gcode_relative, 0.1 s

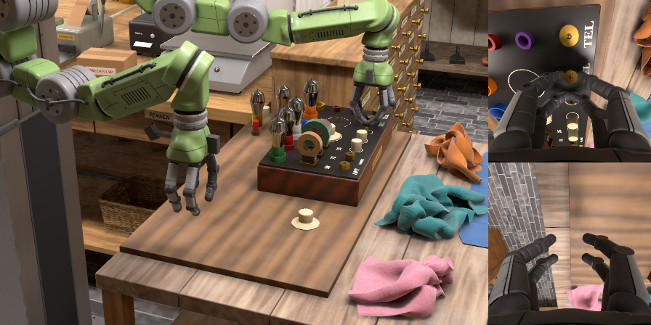R 472 -270 151, 0 0 -100, 0 100 0, 40, tips 18 -28 146, 18 28 146, -18 28 146, -18 -28 146. L 655 351 103, -1 -7 -100, 100 -4 0, 15, tips 19 17 146, 18 -14 147, -18 -5 146, -18 5 145. Base. Camera 1026 -1400 821, -34 84 -43, 93 37 0

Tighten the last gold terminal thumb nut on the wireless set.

T1 G91 G1 X0.0 Y0.0 Z0.0 A0.0 B0.0 C0.0 S40.1
T2 G91 G1 X-0.2 Y0.6 Z0.3 A0.0 B0.1 C-0.7 S0.8
